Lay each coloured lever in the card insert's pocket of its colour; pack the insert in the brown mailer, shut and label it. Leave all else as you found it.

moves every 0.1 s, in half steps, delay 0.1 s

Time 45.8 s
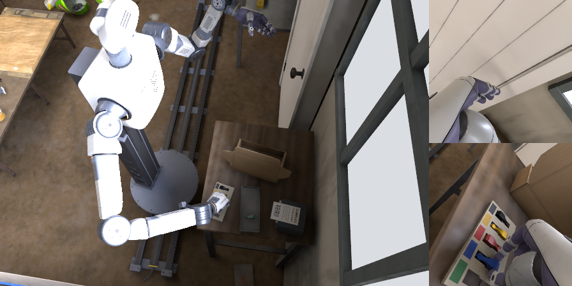C562 R491850356522597490537501593008t515530624i516562626m507545562r490543555l478542551e406767312 L538745509539521410416468456096t515512623i521394624m504394625r487393622l472396602e459801542

Ri500502500m500499505r500498504l500498504
hold
Rm500499503l501499502
hold
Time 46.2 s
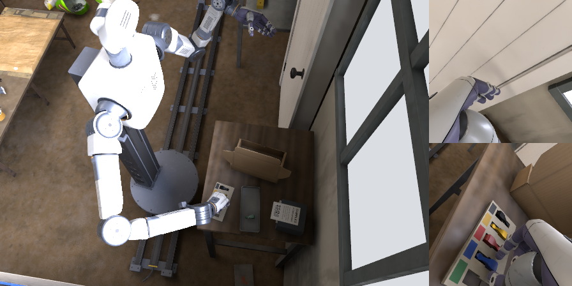C562 R491850356522597490537501593010t515529624i516565626m507544567r490541559l478540554e406767312 L538745509539521410416468456096t515512623i521394624m504394625r487393622l472396602e459801542

R503488500501504498500
R503468500503508497500
R508460497505522494500m500500502r500500502l500500502
R517470493511542491500m500499503l500499504
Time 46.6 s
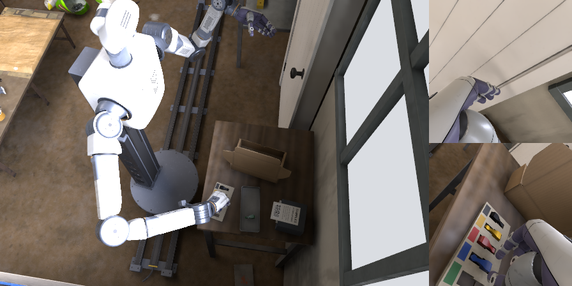C562 R492845355523597490544498590010t515529624i516565626m507543567r490541560l478540554e404764311 L538745509539521410416468456096t515512623i521394624m504394625r487393622l472396602e459801542

R521482492515556486500m499499504r500500502
R521488494516556485500m499499503r500500502l501499503e459524507
R521490497516554485500r500500502l501500502e452554522
R521492494516558488500m500500502r500500502e450574533
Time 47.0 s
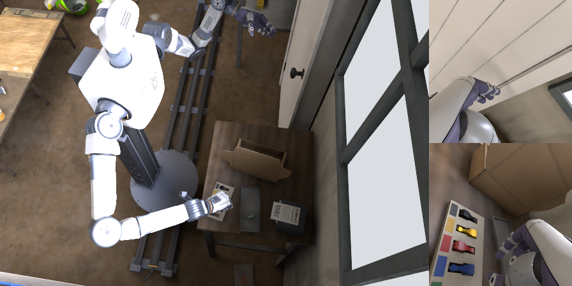C562 R497842354529595491574484565009t515529624i516565626m506542571r490541563l479539559e396769313 L538745509539521410416468456096t515512623i521394624m504394625r487393622l472396602e459801542

R525490493518562486500r500500502e451588547
R526492491519568487500m500501502
R528494490521572489500
R527496487522574490500m500501501r500499501
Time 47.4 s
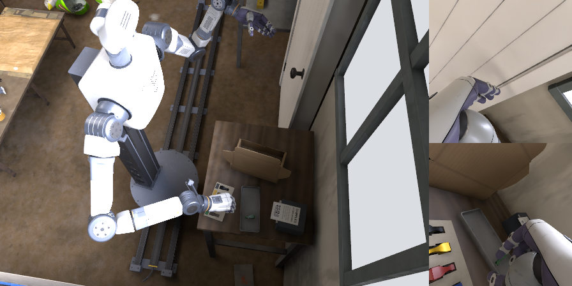C562 R503840353533594490593470521010t515529624i516565626m506542573r490541565l479539559e387789325 L538745509539521410416468456096t515512623i521394624m504394625r487393622l472396602e460801542

R527498487524576494500m500501501
R529500488525576495500
R529502491525576498500
R531504492523576501500
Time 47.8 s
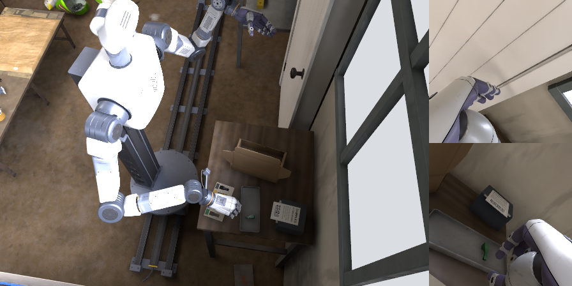C562 R508840350531595490588468465010t515529624i516565626m506543574r490540566l479539559e390810350 L538745509539521410416468456096t515512623i521394624m504394625r487393622l472396602e460801542

R532504494523576504500e579548617
R534504495523574507500e594526590
R534506495522574511500e604504548
R534508495522574514500e614484507
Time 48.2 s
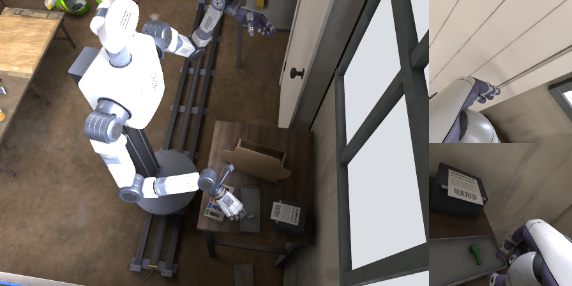C562 R514841348521597492557481420010t515529624i516565626m506543574r490540566l479539559e407816369 L538745509539521410416468456096t515512623i521394624m504394625r487393622l472396602e459801542

R535506493521574516500e619466482
R532504491519568514500e611458480
R528502492516560512500e596462499
R518502495511540509500
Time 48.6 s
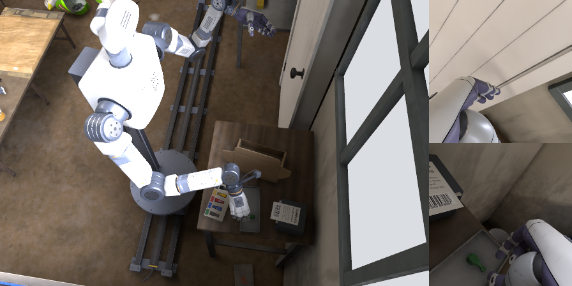C562 R520842346510600499512497401010t515529624i516565626m506543574r490540566l479539559e429809366 L538745509539521410416468456096t515512623i521394624m504394625r487393622l472396602e459801542

R508500499506518505500
hold
hold
hold
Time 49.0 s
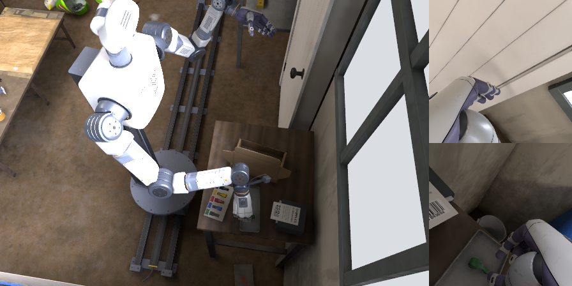C562 R521842346508600501504500400010t515529624i516565626m506543574r490540566l479539559e433807368 L538745509539521410416468456096t515512623i521394624m504394625r487393622l472396602e459801542

R514514502
R528526501499496502500
R533530502
R526528501
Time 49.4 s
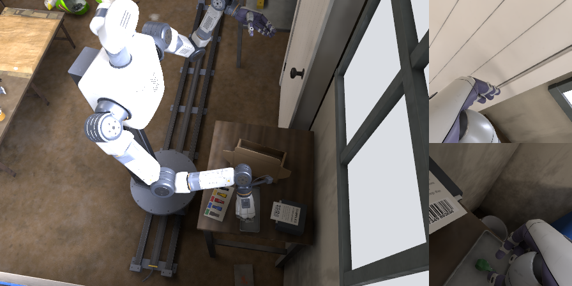C562 R525847347507600500506500400010t515529624i516565626m506543574r490540566l479539559e437806369 L538745509539521410416468456096t515512623i521394624m504394625r487393622l472396602e459801542

R514526502
R506522500
R500516500
hold
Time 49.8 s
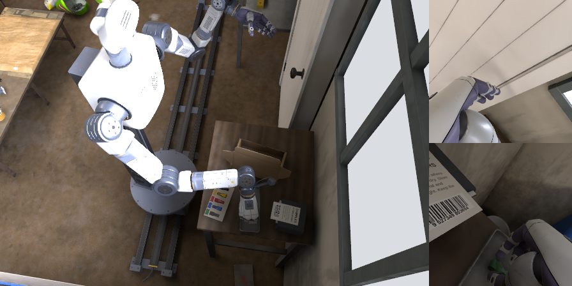C562 R527851347507600500506500400010t515529624i516565626m506543574r490540566l479539559e439805370 L538745509539521410416468456096t515512623i521394624m504394625r487393622l472396602e459801542

hold
hold
Rt500505500i500495500
hold
Ri500494500
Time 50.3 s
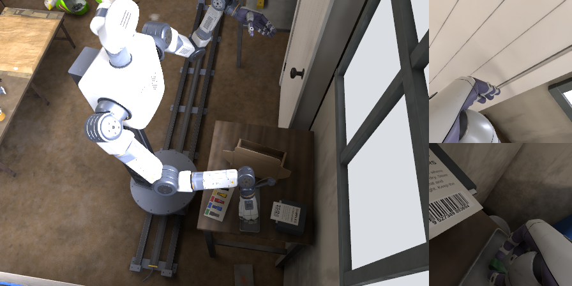C562 R527852347507600500506500400005t515532624i516562626m506543574r490540566l479539559e438805370 L538745509539521410416468456096t515512623i521394624m504394625r487393622l472396602e459801542

Rt500504500i501494500
Rt500503499i501495498
Rt500508498i501492497m500500498r500500498l500500498
Rt501512496i501489496m500500497r500500497
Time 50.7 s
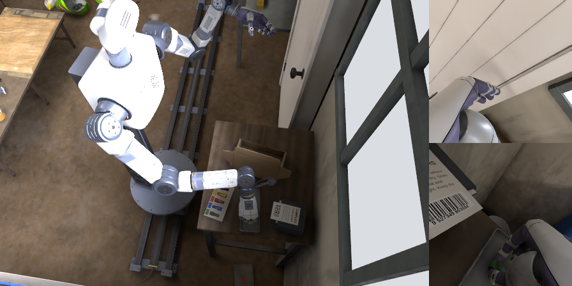C562 R527852347507600500506500400004t515533625i516559625m506544574r490540565l479539559e438805370 L538745509539521410416468456096t515512623i521394624m504394625r487393622l472396602e459801542

Rm500500497r500500497l501500497
Rt502512496i502489496m500500497r500500497
Ri502488496m500500497r500500497l501501498
Rt501511497m500500497r500500497l500500498
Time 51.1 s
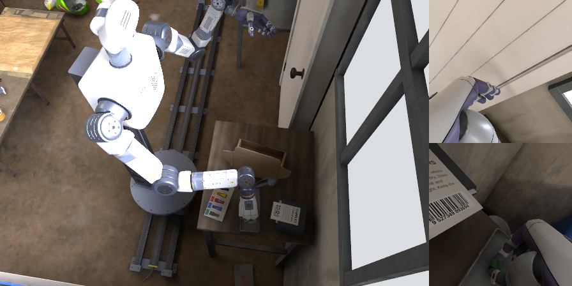C562 R527852347507600500506500400003t515534624i516559625m506544570r490540561l479540556e438805370 L538745509539521410416468456096t515512623i521394624m504394625r487393622l472396602e459801542

R500496500500498500500
R499478502500496500500m500500497r500501497l500500498
R494460500498492499500
R484460500494474495500t501512496m500500497r500501498l500501498e459512464
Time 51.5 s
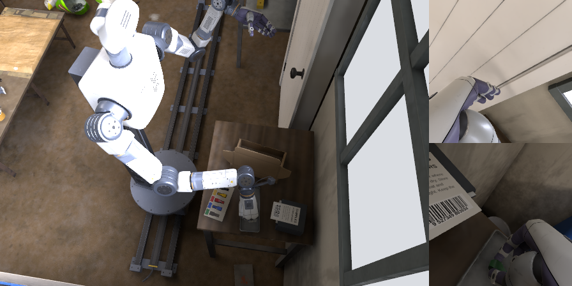C562 R527847347507600500509499400003t515534624i516559625m506544567r490541558l478540553e437806369 L538745509539521410416468456096t515512623i521394624m504394625r487393622l472396602e459801542

R472472502488456492500e430518444
R460484503485440490500m500500497r500501498l500501498e403518431
R456490504485432490500
R455494503485428490500
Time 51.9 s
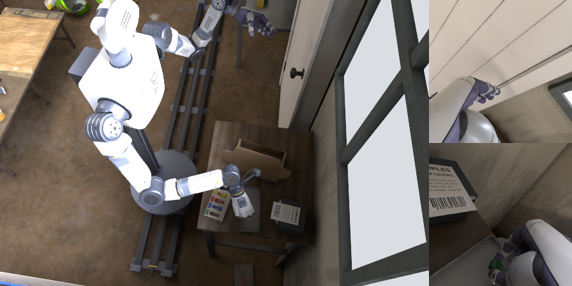C562 R520843347515599494546488412003t515534624i516559625m507544563r490542556l478541551e419809356 L538745509539521410416468456096t515512623i521394624m504394625r487393622l472396602e460801542

R455494506484426491500m500501499r499502500l500501500
R456494504483426493500e402462412
R456496504483426495500e416444408
R456498501483428498500e430432410
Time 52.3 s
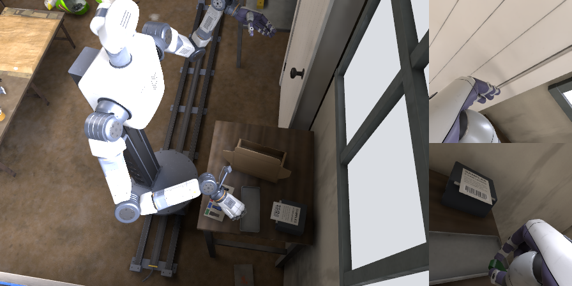C562 R511842348523597492583476450003t515534624i516559625m507545562r489543556l478542551e399802339 L538745509539521410416468456096t515512623i521394624m504394625r487393622l472396602e459801542

R456498501483428501500
R460500503483428504500
R460500503485426505500
R460502503485426508500
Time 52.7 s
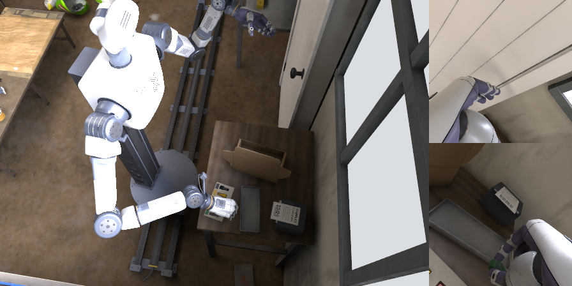C562 R502842350525597493597475503003t515534624i516559625m507545562r489543556l478542551e391785322 L538745509539521410416468456096t515512623i521394624m504394625r487393622l472396602e459801542

R460502500486428509500
R469502496491440508500
R476502495493450508500
R477502496493456508500
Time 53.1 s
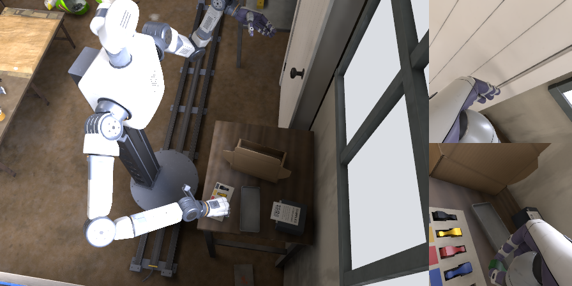C562 R494843350522597495587483547003t515534624i516559625m507545562r489543556l478542551e395766311 L538745509539521410416468456096t515512623i521394624m504394625r487393622l472396602e459801542

R479502497492458509500
R479504497494460510500
R479504500496460510500
R477504501496458510500e514494499
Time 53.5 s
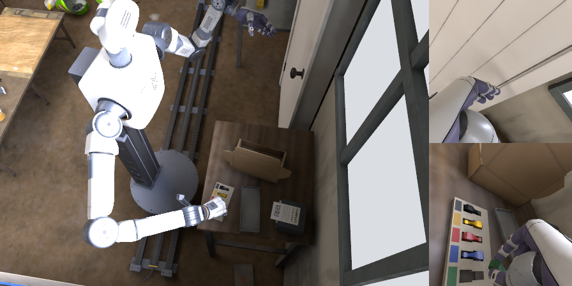C562 R489843349517599496570491571003t515534624i516559625m507545562r489543556l478542551e399758309 L538745509539521410416468456096t515512623i521394624m504394625r487393622l472396602e459801542

R472506505495448512500
R470508503494442513500
R478518504495454512500
R487526502496474507500
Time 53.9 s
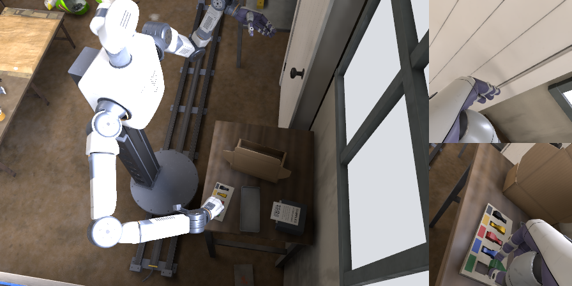C562 R483846350510599497541498591003t515534624i516559625m507545562r489543556l478542551e403759309 L538745509539521410416468456096t515512623i521394624m504394625r487393622l472396602e459801542

R494522500499490504500
R497508500
hold
hold
hold
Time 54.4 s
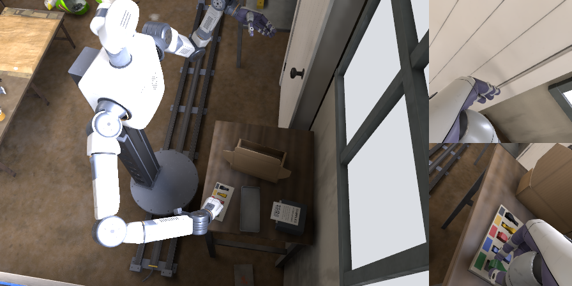C562 R482848350508600497537500593003t515534624i516559625m507545562r489543556l478542551e404761310 L538745509539521410416468456096t515512623i521394624m504394625r487393622l472396602e459801542

R502504501
R502510501
R500514500
R500510500
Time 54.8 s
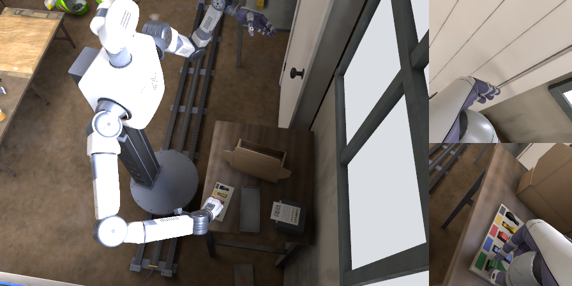C562 R483850351508600497537500593003t515534624i516559625m507545562r489543556l478542551e405762310 L538745509539521410416468456096t515512623i521394624m504394625r487393622l472396602e459801542

hold
R500500500
hold
Rt501509498i501492498
Rt500503499i500497499
Rt500499500i500501500
Rt500497500i500503500
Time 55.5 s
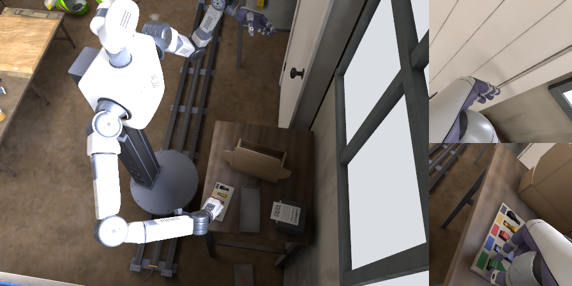C562 R483850351508600497537500593005t515533624i516560626m507545562r489543556l478542551e405762310 L538745509539521410416468456096t515512623i521394624m504394625r487393622l472396602e459801542

Rt500496500i499504500
hold
Rt500499500
Ri500502500
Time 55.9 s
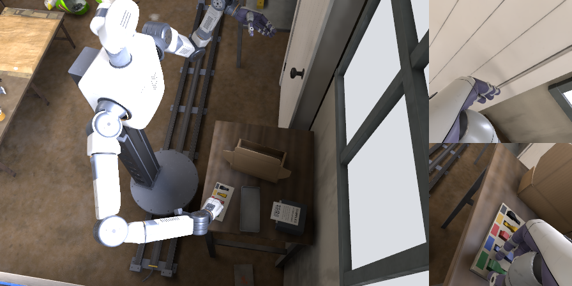C562 R483850351508600497537500593010t515529624i515564626m507545562r489543556l478542551e405762310 L538745509539521410416468456096t515512623i521394624m504394625r487393622l472396602e459801542

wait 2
Ri500500499
Ri500499500
Ri500501500m500500502r500499502l500499501
R500498500i500501500m500497504r500498506l501498505
R500484500m500499507r500499504l500499504
R500470500m500500504r500501504l501498503
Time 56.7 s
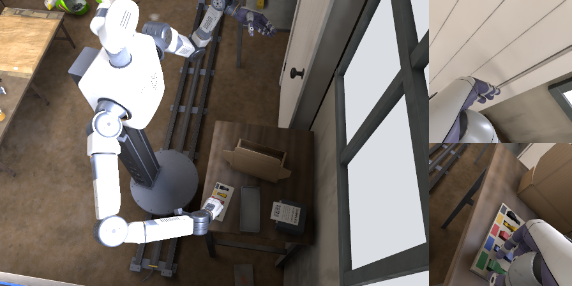C562 R483849351508600497537500593010t515529624i515565625m507543567r490542561l478540555e405762310 L538745509539521410416468456096t515512623i521394624m504394625r487393622l472396602e459801542

R500464500m500500503r500500502l501499503
R500468500t500499500i500499500m500500502r500500502l501499503
R500480500r500500502
Rm500500502r500500502l500500502
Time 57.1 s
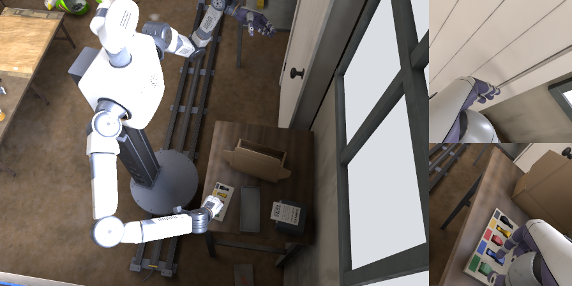C562 R483843351508600497537500593010t515529624i515565625m507543570r490542563l478539558e403759309 L538745509539521410416468456096t515512623i521394624m504394625r487393622l472396602e459801542

Rm500500502r500499501
Rm499500502r500499501
Rm499500502 B500500499
Rm500500502r500499501l501500500 B500500491
B500499476
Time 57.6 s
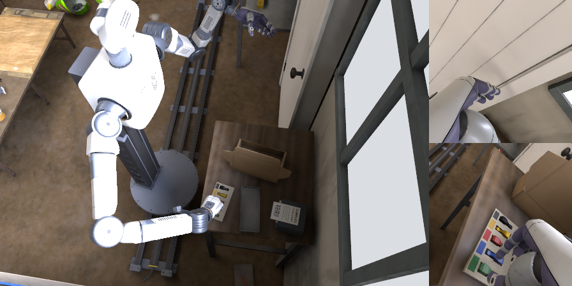C562 R482843350508600497538500593010t515529624i515565625m506543573r490541565l478539560e402759309 L538745508538521410416468457096t515512623i521394624m504394625r487393622l472396602e460801541

Rm500501502 B500498459
B501498445
B501497436
B500497433
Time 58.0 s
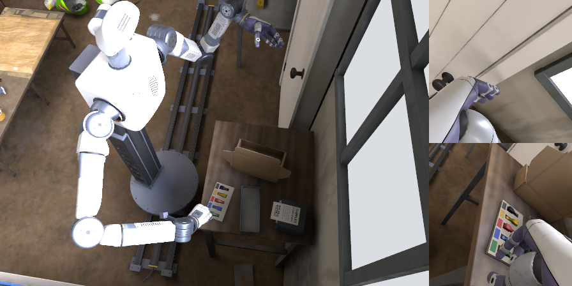C562 R466843337507600496551500586011t515529624i515565625m506544575r490541566l479539559e380759309 L545745485524521405410468470096t515512623i521394624m504394625r487393622l472396602e473801530

B501497435
B501498442
B501499456
B501499471
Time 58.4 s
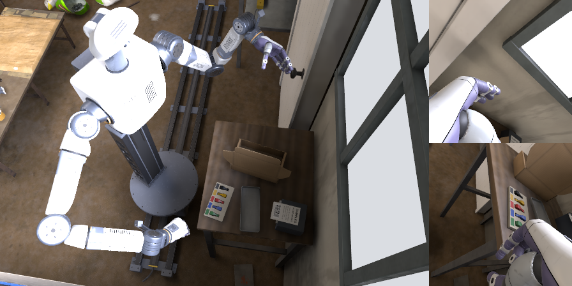C562 R445843326507600495565499576011t515528624i515565625m506544575r490541566l479539559e357759313 L549744457507521402406468486096t515512623i521394624m504394625r487393622l472396602e486801514

B500499487
hold
hold
hold
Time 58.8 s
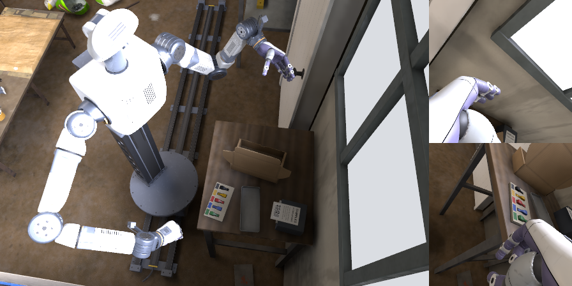C562 R443843325507600495567500574011t515528624i515565625m506544575r490541566l479539559e353759314 L549744454505521402406468488096t515512623i521394624m504394625r487393622l472396602e487801512

hold
hold
hold
hold
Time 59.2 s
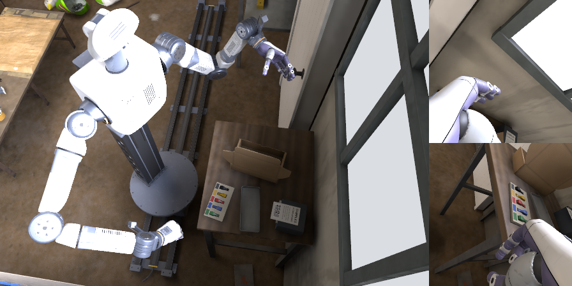C562 R443843325506600495567500574011t515528624i515565625m506544575r490541566l479539559e354759314 L549745454505521402406468488096t515512623i521394624m504394625r487393622l472396602e487801512

hold
R499482492501516496500 L484500476507504498500t500499500r500502500l500501501
R497464482504534490500 L467500447515508495500t500495502i500503501m500502500
R494448473505546486500 L448508420524510491500t500499500i500501500r500501500
R494442471506552484500 L438522406528512490500m500501500
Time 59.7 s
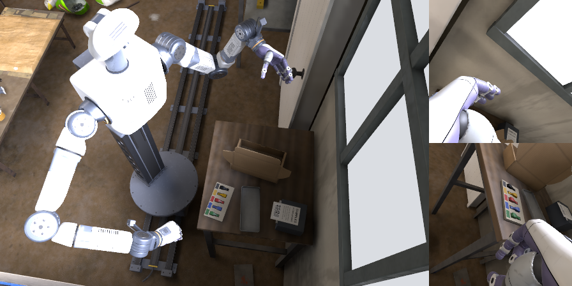C562 R443838322510599495578495563011t515528624i515565625m506544575r490541566l479539559e347755315 L545745447502528404405471489096t515510624i521396625m504395625r487395622l472397603e490799513

R495438469507556483500 L438536401530514489500i500499500
R497440470507556483500 L440546405530516489500
R498448475506550484500 L446546416526514491500
R499454477506544487500 L454540425525512493500
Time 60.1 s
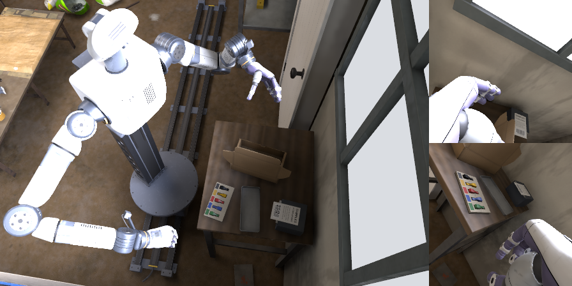C562 R442825316520598493595483527011t515528624i515565625m506544575r490541566l479539559e336747317 L532754427496548412402480494096t515511623i521395625m504395625r487395622l472397603e496794513

R497456479505540488500 L457536431522510493500
R497458479505538488500 L459534432522510493500
R497460482505538488500 L457536433521510494500
R499460480505540488500 L457536431521512494500
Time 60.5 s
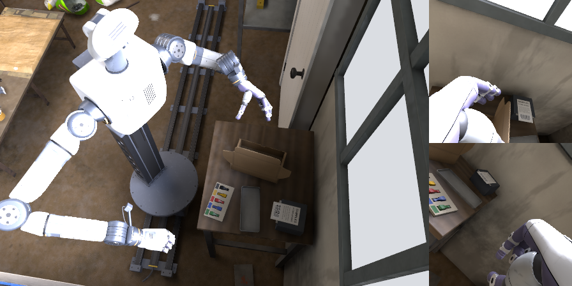C562 R442816312526596490596474499011t515528624i515565625m506544575r490541566l479539559e330743320 L523762413493562422401486498096t515511623i521395625m504395625r487395622l472397603e504791504

R499454477506544487500 L454540425522512493500
R498448475506548487500 L448544417526512491500
R498450475505546486500 L442548409529514491500
R499458477503538487500 L440550405530516489500
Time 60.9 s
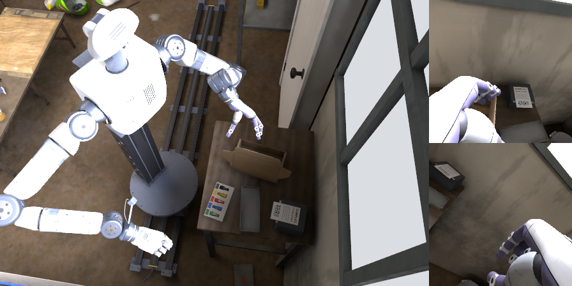C562 R441806307531594485588466468011t515528624i515565625m506544575r490541566l479539559e327740322 L512771397491575434400491504096t515511623i521395625m504395625r487395622l472397603e509791484

R499474486502524491500 L438560403532516491500
L442568409532516491500
R501498498501502498500 L451584422533516489500
Re499508502 L462598437532516488500e484502449
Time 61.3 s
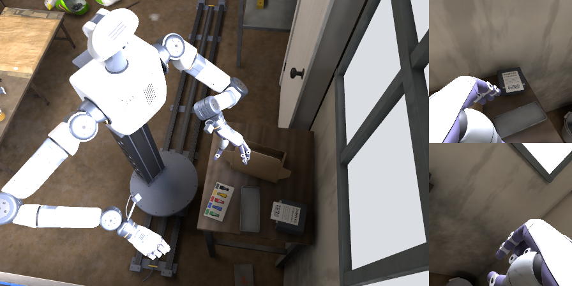C562 R441801304533593482581462455011t515528624i515565625m506544575r490541566l479539559e327739322 L500785378490589455401496514096t515511623i521395625m504395625r487395622l472397603e507791463

L470612452532516488500e485506468
L479616463530514489500e483510477
L482620469530514489500e477512477
L481620470529514491500e474514475
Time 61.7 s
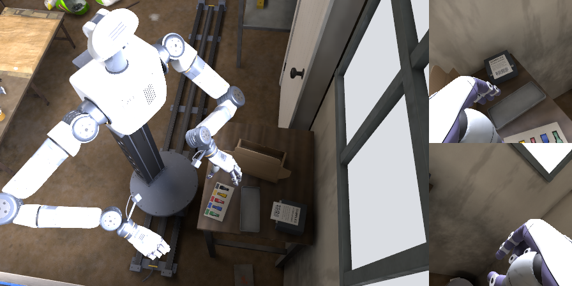C562 R441801304533593482581462455011t515528624i515565625m506544575r490541566l479539559e327740322 L495809369494597478403500525096t515511623i521396625m504395625r487395622l472397603e503793457

L483622471529514491500e473514471
L484618473526514491500e471514469
L489602482518510495500e475514480
L495576493e481514497
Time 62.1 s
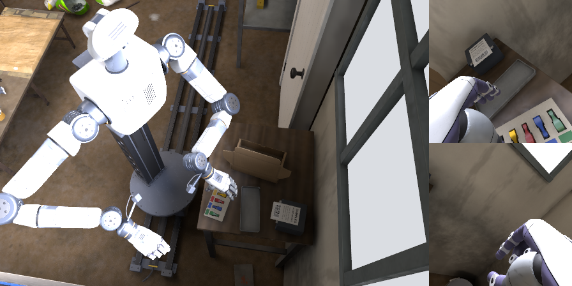C562 R441801304533593482581462455011t515528624i515565625m506544575r490541566l479539559e327740322 L491834363500600499406500535096t515511623i521396625m504395625r487395622l472397603e497796451

L500542500
hold
hold
hold
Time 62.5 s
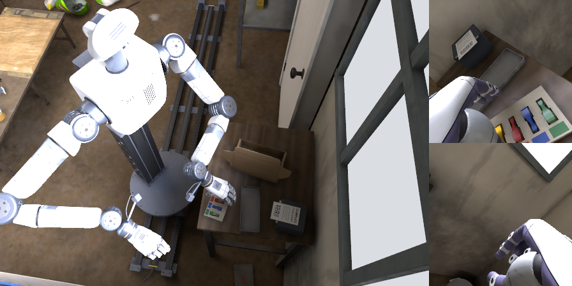C562 R442801305533593482581462455011t515528624i515565625m506544575r490541566l479539559e327740322 L491842363500600500406500535096t515511623i521396625m504395625r487395622l472397603e496797451

hold
L500500500
hold
hold
hold
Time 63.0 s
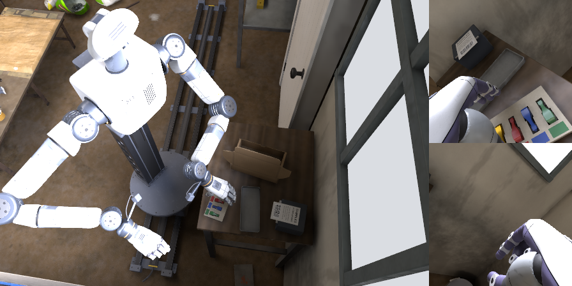C562 R441801304533593482581462455011t515528624i515565625m506544575r490541566l479539559e327740322 L491842363500600500406500535096t515511623i521396625m504395625r487395622l472397603e496797451

hold
Re503496497 L500500500501500498500
hold
Re504490495 Le498500499
hold
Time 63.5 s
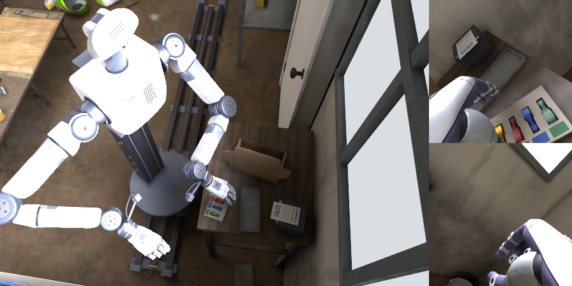C562 R441801304533593482581462455011t515528624i515565625m506544575r490541566l479539559e327739322 L491842363500600500406500535096t515511623i521396625m504395625r487395622l472397603e495797451

hold
hold
hold
Re501498498
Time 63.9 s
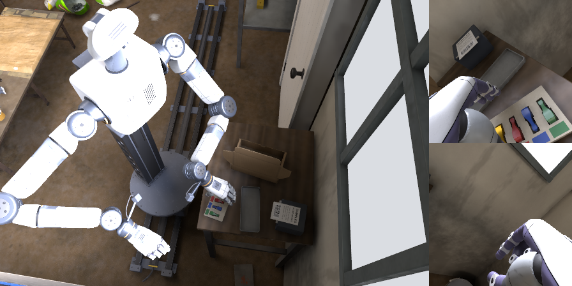C562 R441801304533593482581462455011t515528624i515565625m506544575r490541566l479539559e327739322 L491842363500600500406500535096t515511623i521396625m504395625r487395622l472397603e495797451

Re501498498
Re501498498
Re501500498
R500500500499500502500e505488497 Le500502500
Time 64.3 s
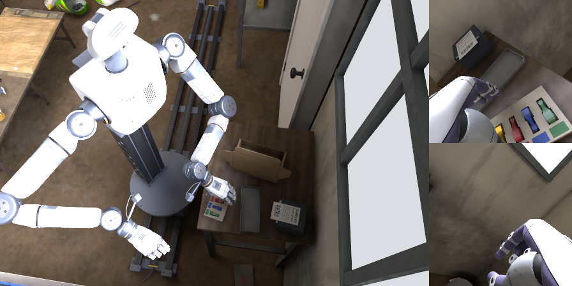C562 R441801304533593482581462455011t515528624i515565625m506544575r490541566l479539559e327738322 L491842363500600500406500535096t515511623i521396625m504395625r487395622l472397603e495797451

Re505490494
hold
hold
Re500496500
